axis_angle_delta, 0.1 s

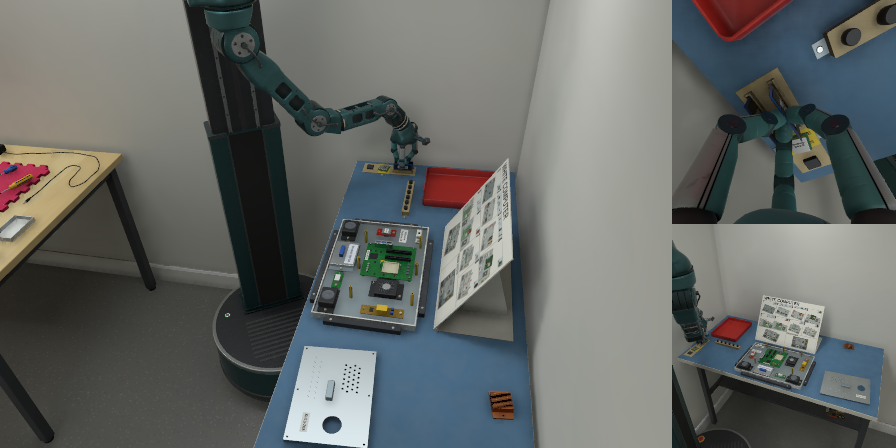R 5 524 40, -1 0 -100, -2 -100 0, 0, tips 0 -6 150, 9 5 153, -6 3 151. Base. Camera 1476 -179 1043, -75 23 -62, 32 95 -5

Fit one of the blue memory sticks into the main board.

position: 0.6 -0.2 1.7; rotation: 0.00 0.00 -1.00 5.0; gripper: 4.3; thumb: 0.0 2.7 -2.0; index: -3.9 -2.2 -3.9; middle: 3.5 -2.0 -3.6
base: 0.0 0.0 0.0
